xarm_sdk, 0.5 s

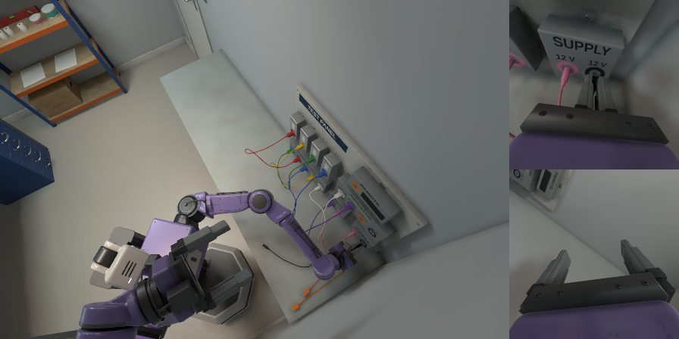R 406 62 784, 71 69 -16, -43 60 68, 94. L 752 269 104, 64 59 -49, 68 -73 0, 10. Base. Camera 510 17 1235, -21 41 -89, 97 23 -12
right.set_servo_cartesian([406.0, 61.9, 784.1, 103.4, 46.0, 144.0])
right.set_gripper_position(850)
left.set_servo_cartesian([752.3, 268.5, 104.1, -179.9, -60.7, 42.6])
left.set_gripper_position(95)
base.move(0.0, 0.0, 0.0)

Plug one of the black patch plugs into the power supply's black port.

right.set_servo_cartesian([405.8, 61.7, 784.1, 103.4, 46.0, 144.0])
left.set_servo_cartesian([764.5, 280.1, 104.1, -179.9, -60.8, 42.6])
left.set_gripper_position(0)
